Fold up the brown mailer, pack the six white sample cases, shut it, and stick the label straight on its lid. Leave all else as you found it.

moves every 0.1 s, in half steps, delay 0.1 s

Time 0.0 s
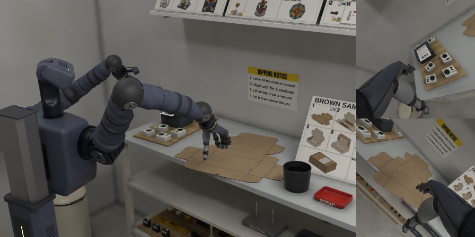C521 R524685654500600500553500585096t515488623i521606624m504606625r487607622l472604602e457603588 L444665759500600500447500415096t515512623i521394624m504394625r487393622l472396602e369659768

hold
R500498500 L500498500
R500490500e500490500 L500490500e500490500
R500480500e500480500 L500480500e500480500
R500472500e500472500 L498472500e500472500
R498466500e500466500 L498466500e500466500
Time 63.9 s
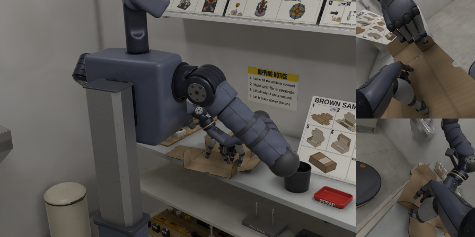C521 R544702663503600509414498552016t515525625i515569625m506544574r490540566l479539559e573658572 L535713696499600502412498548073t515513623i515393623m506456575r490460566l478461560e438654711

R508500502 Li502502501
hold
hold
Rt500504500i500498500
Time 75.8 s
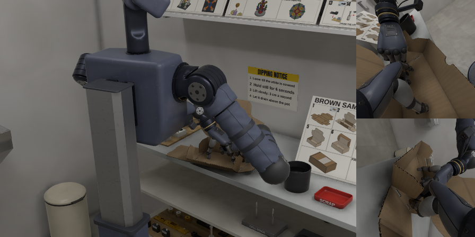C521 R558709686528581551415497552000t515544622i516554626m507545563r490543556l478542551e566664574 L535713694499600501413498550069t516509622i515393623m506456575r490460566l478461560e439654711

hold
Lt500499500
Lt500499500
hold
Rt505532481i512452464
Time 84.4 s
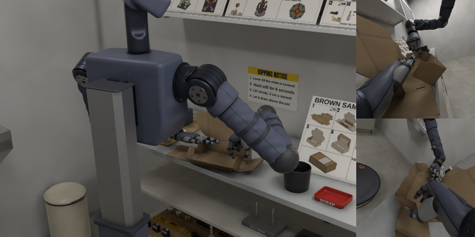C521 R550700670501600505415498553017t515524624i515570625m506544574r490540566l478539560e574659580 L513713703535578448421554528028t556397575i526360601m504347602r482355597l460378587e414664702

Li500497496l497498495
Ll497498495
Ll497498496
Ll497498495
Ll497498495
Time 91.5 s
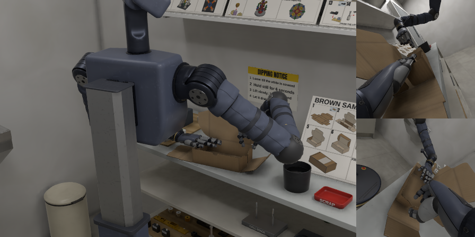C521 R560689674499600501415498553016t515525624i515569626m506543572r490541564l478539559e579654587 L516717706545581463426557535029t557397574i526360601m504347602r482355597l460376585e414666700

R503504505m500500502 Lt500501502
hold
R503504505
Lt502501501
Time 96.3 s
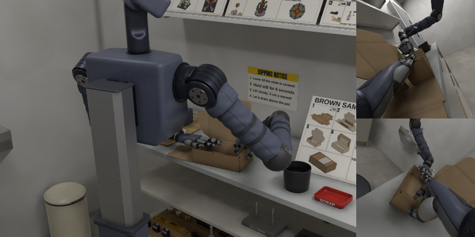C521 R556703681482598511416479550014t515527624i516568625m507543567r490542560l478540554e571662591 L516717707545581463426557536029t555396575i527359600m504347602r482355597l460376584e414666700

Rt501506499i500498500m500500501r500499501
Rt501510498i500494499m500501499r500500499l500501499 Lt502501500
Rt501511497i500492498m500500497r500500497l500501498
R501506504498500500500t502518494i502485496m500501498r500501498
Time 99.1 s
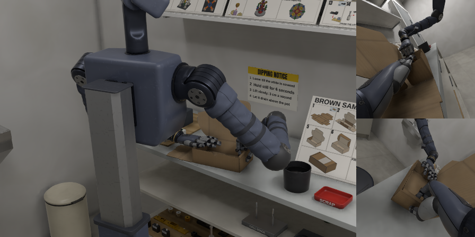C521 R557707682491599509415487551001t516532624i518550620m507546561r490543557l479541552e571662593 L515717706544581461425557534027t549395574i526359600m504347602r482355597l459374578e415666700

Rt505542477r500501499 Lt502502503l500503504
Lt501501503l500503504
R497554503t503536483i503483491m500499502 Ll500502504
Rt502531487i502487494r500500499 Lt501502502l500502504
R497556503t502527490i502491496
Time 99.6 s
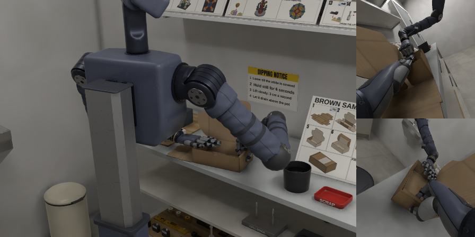C521 R557707682491599509415488551001t517532623i518549620m507546561r490543556l478541551e571662593 L515717706544581461425557534027t550395575i526359600m504347602r482355597l460376582e415666700

Rt501525491i500493497 Lt502502501l500502504
R497556503t501524492i498495498 Lt501501502l500503504
Rt501523493i499497499 Ll500504505
R498556501t501522493i500498499 Lt499500501l500503504
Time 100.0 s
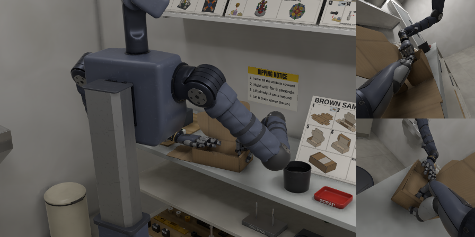C521 R556707682491599509415488551003t516529624i518549620m507546560r490543556l478541551e571663593 L515717706545581462426557535027t549395575i526359600m504347602r482355597l460376583e415666700

Rt501522493i500499499 Lt501501501l500503504
Rt501522494 Lt502501501l500502503
Ri500500501 Lt502501501l500504504
Rt501521494 Lt502502501l499503503
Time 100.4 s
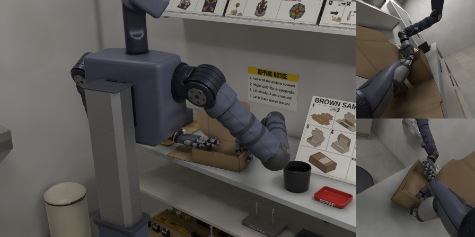C521 R556707682491599509415488551004t516528625i518549620m507545559r490543556l478541551e571663593 L515717706545581463426557535027t550395575i526359600m504347602r482355597l461377585e415667700

R500548498t502534487i502489495m500500505r500500501l500500501 Lt503502500
R502542499t505546477i505478485
R502534499t505546476i505478484
R502528499t505546476i505479485r500500499
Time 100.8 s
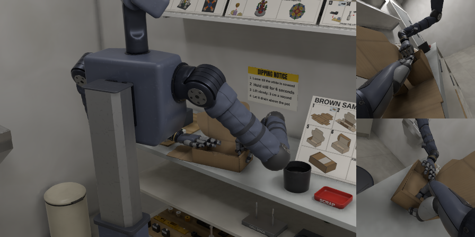C521 R556707682491599509415488551003t516529625i518547620m507545559r490543557l478541552e571663593 L515717706545581463426557536028t550395575i526359600m504347602r482355597l461379588e414667700

R502522499m500499504l500500499 Ll498501500
R502514499 Lt503501501l498501499
R502508499 Lt502500501l498501499
R502500499 Lt500500501l498500498
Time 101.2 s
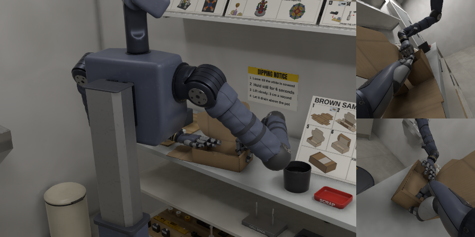C521 R556707682491599508415488551002t516530624i518548620m507546560r490543556l478541551e571662593 L515717706545581463426557536028t552395574i526359600m504347602r482355597l461379588e414667700

R502494499 Ll497500497
R504488501 Ll497499497
Rt506543477i506476483 Ll497499496
R505506503 Lt499501502l498499496
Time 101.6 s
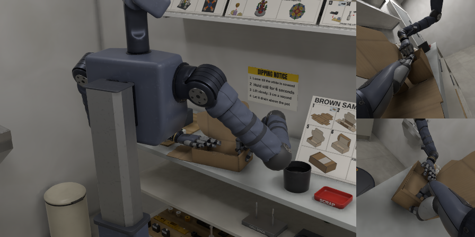C521 R556706682490599507415488551002t515531624i517550621m507547561r490543556l478541551e571662592 L515717706545581463426557535027t552394573i526358600m504347602r482355597l460378585e414667700

R505516503 Ll499498496
R503518503 Lt498501503l500501500
R503520503 Lt497501503l500502504
R503528503 Lt497501504l501503505
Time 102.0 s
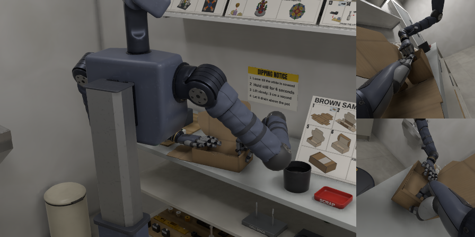C521 R556707682490599508415487551001t516531624i517550621m507546561r490543556l478541551e571662592 L515717706544581462425557534027t552394573i526358600m504347602r482355597l458375579e414667700

R503534503 Ll501502505
R504538501497500505500t505543476i505477484 Ll501502504
R504542501 Lt500502503l500502504
R503544503 Lt501503503l500503504
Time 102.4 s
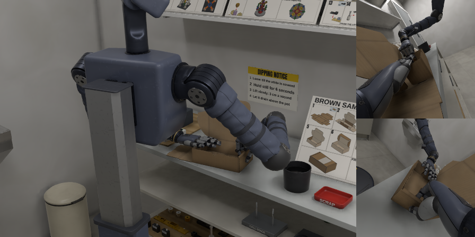C521 R556707682491599509415487551001t516531624i518549621m507546560r490543556l478541551e571662592 L515717706544581462426557535027t551394574i526358599m504347602r482355597l459376582e415666700

R501546502 Ll500504504
R501548502 Lt500501502l500503503
R501550502 Lt500501502l500501502
Lt499500502l500500501
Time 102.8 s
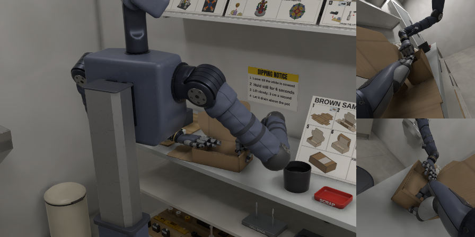C521 R556707682491599509415488551002t516530624i518548620m507546560r490543556l478541551e571662593 L515717706544581462425557535028t550395575i526358599m504347602r482355597l460378585e415666700

hold
Lt500501501l501503504
Lt498501501
Lt500501501
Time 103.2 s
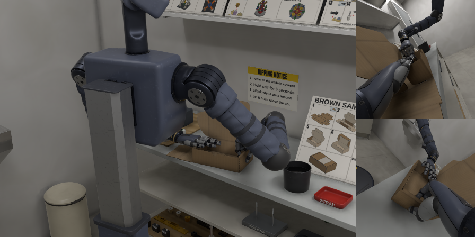C521 R556707682491599509415488551002t516530624i518548620m507546559r490543556l478541551e571663593 L515717706545581462426557535027t550395575i526358599m504347602r482355597l460376584e415666700

Rt503538482i503484490m499500503 Lt504502501l500503504
Rt502533486i502489494 Lt504502501
R501552502t502530489i501492496 Lt503502501
Rt502527490i501495497 Ll500505505
R501554502t502525491i501496498 Lt502501501l500506506
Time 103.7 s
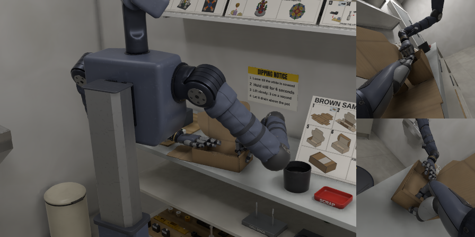C521 R556707682491599509415488551003t516529624i518548620m506546559r490543556l478541551e571663593 L515717706545581463426557535028t551395575i526358599m504347602r482355597l461377585e415666700

Rt501524492i500498499 Lt501501501l499504504
Rt501523493i500499499 Lt501500501l499501501
Rt501522494i500499500 Lt500500501l499500500
Ri500499500 Ll499501500
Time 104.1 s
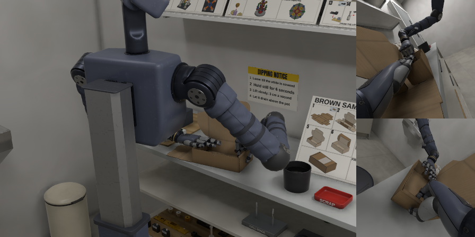C521 R556707682491599510415488551004t516528624i518549620m506546559r490543556l478541551e570663593 L515717706545581463426557535027t551395575i526358599m504347602r482355597l461379587e415666700

Rt501522494 Lt500501501l499500500
Ri500500499 Lt501502501
R504554501t501519495i500502501 Lt502502501
R504556501t500518495i499503501 Lt501501501i500497497
R504556501t500517496i499504502
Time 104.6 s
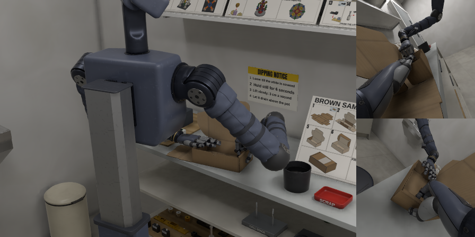C521 R556707682491599510415487551005t516527625i518550620m506545559r490543556l478541551e570663593 L515717706545581462426557535027t549394574i526358599m504347602r482355597l460376584e415667700

R504558501t500516496m500500504 Lt501500502
R506558501i500502501 Lt500501502
R510506509498500501500 L508506508498500501500l500503503
Rt500517496i500501500 Lt502502502i500501500
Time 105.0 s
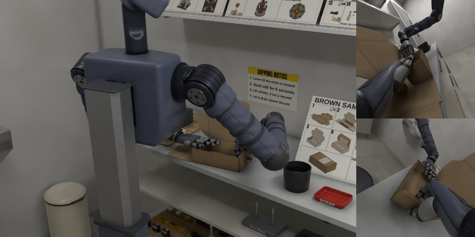C521 R556708683491599510415487551008t516526625i517554622m507545557r490543556l478541551e570663593 L515717706545581462426557535028t550394574i527355596m504347602r482355597l460376584e415667700

L506510508498500501500t503502501
Rt500514496i500498499 L498510500i500501500
Ri500497499
Rt501513497 Lt501500500
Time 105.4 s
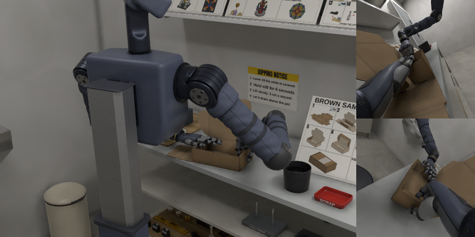C521 R557707684492599509415488551005t515531624i517556623m506546561r490543556l478541551e571662593 L516717707545581463426557535029t551396575i526357596m504347602r482355597l460379586e414667700

R498514501
R495530497499500504500i500498500 L497520495495500503500t500499500
R493554494496500509500 L494530492493500504500
R494562492494500509500i500499500 L494532492492500506500t499500500l501500501
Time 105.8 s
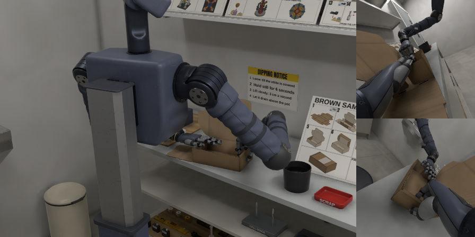C521 R557707684491599510415487551005t515530625i517555623m506546560r490543556l478541551e571663593 L516717707545581462426557535029t552395575i526357596m504347602r482355597l460378586e415666700

R496562491t501515496 L497532497t498500500
Ll500501501
R509506506500500502500 L509506506500500502500t505503501l499501501
L507506506498500501500l499502502
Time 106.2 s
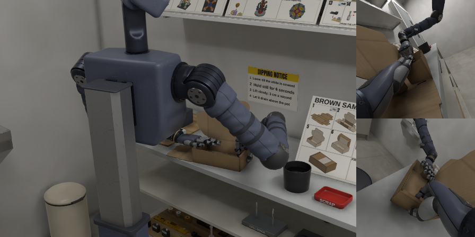C521 R556707684490599510415486551008t515526625i517554623m506545558r490543556l478541551e570663594 L515717706545581461426557534027t548393573i526357596m504347602r482355597l461376584e415667700

hold
Rt501513497i500498499 Lt502501502
Lt503502502
Lt500500501
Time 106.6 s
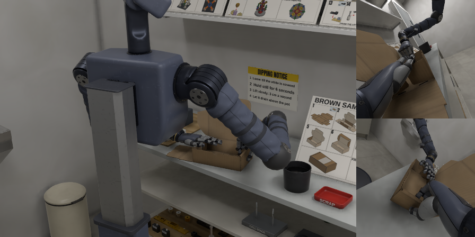C521 R558707685490599510415486551006t515530625i516555623m506546561r490543556l478541551e571663594 L516716707545581461426558534029t553396574i526357596m504347602r482355597l460377585e414667700

Lt497499500
L500510500t497499500
Lt497499500
R498514501 L500512500
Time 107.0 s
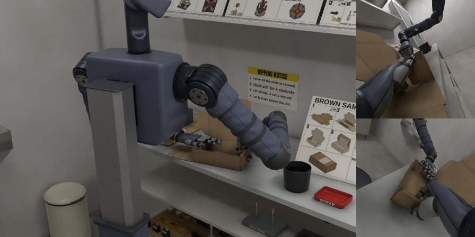C521 R558707685490599510415486551006t515530625i516555623m506546561r490543556l478541551e571663594 L516716707545581461426558534029t553396574i526357596m504347602r482355597l460377585e415667700

R493534494495500503500 L497520497497500503500l499501501
R491556486493500504500 L493532494495502505500
R490562483t501514496i500499500 L495532497494502507500
R492562484493498504500 L496532499
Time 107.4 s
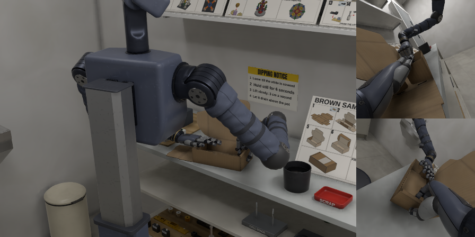C521 R557707685489599510416486552007t514528625i517554623m506546559r490543556l478541551e570663595 L515717706545580460426558534028t550394573i526357596m504347602r482355597l460377584e415667699

Ll500502503
hold
R507506506500500502500 L507504506500500502500t501502502
hold
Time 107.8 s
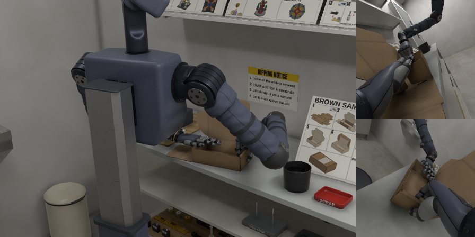C521 R557707685490599509415487551007t514527625i517554623m506545558r490543556l478541551e570663595 L515717706544581462426557535027t550394573i526357596m504347602r482355597l460376584e415667700

Lt500501502l500501501
Rt501513497i500498499 L499508498496500501500l500501501
Lt499500501
L500508502l500501501
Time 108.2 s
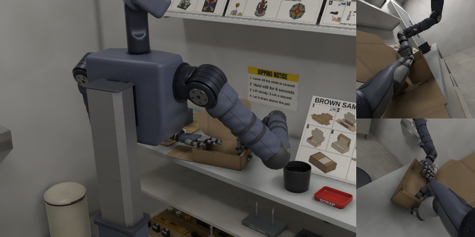C521 R558707685490599510415486551006t514530625i516556623m506546561r490543556l478541551e571663595 L516716707545581462426557535029t551395575i526357596m504347602r482355597l460378586e415667700

hold
hold
R492536490495498503500 L495522495495500503500
R488558481493498504500 L494534492493500504500l501500500
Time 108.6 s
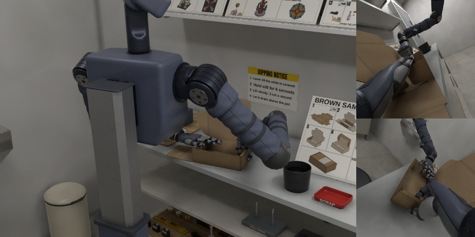C521 R558707685489599510415486551006t514530625i516555623m506546560r490543556l478541551e571663595 L516716707545581461426558535029t552395575i526357596m504347602r482355597l460378586e415667700

R489562477t502514496i500499500 L494536492494500507500
Lt501501500l500501501
Rt502516496 Lt501501501
Ll499502502
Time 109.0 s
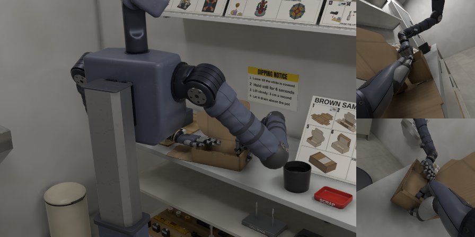C521 R556707685490599509415487551007t514527625i517554623m506545558r490543556l478541551e570663595 L515717706545580461426558534027t549394573i526357596m504347602r482355597l461376584e415667699

hold
R507506506500500502500 L507504506500500502500l498502503
Ll498503503
Ll499502502
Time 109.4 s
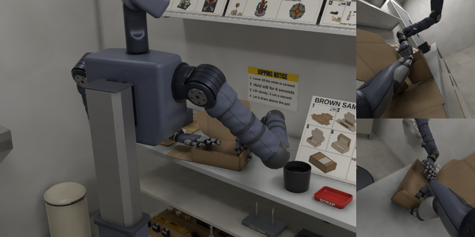C521 R557707685492599508415489551006t514530625i516556623m506546560r490543556l478541551e571662595 L516716707544581462426557535028t550395574i526357596m504347602r482355597l460377585e415667699

Rt501513497i500497499 Lt500501501
Rt501512497
hold
L500510500l501500500
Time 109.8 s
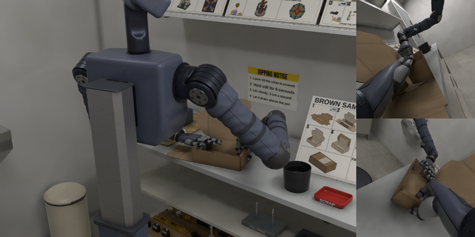C521 R557707685490599509415487551006t514530625i516556623m506546561r490543556l478541551e571663595 L516716707544581461426557535029t550395575i526357596m504347602r482355597l459378586e415667699

Lt502501501
Rt502518495i502492497m500499503r500500501l501500501 Lt501500501
R500506500496498501500t504531488i504480490m500498504 L500512500t502501500
R503500497494496501500t506545476i507468479 L500514500t499500500
R503498497494496501500m500499503 L500516500l500501501
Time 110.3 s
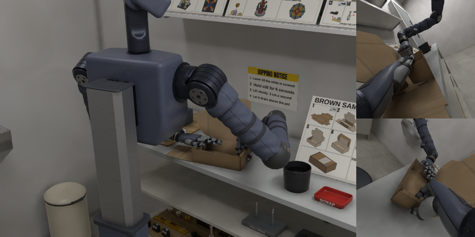C521 R557707685490599508415487550004t514531625i517554623m506546561r490543557l478541551e571662595 L516716707544581461426557535029t552396575i526357596m504347602r482355597l460378586e415667699

R503496497496496501500t507545475i506471481m500499501 L499518498498500501500t500500501
R502496499498496501500r499500499l500500499 L499518498l500500501
R504496499498498501500i507470480 Lt500500501
L498520500t499500501
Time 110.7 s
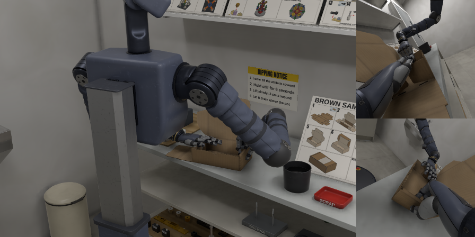C521 R557706684491599505413489548000t514534624i517552622m506546562r490543557l478541551e572662597 L516716707545580461426558535029t552395574i526357596m504347602r482355597l460377585e415667699

Lt497500501
Lt498500501
L499520498t498500501l499503503
Lt500501501
Ll499502502
